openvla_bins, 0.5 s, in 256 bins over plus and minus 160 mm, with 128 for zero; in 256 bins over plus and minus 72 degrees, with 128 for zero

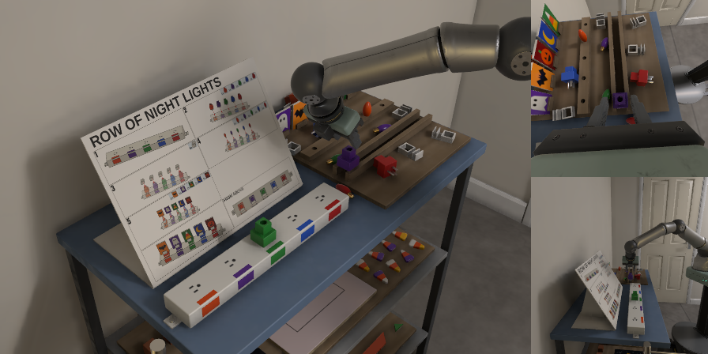R 174 -83 1312, 40 40 83, 72 42 -55, 40. Base. Camera 1703, 0 -80 -61

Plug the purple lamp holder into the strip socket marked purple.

131 137 140 128 129 128 92 128 128 128
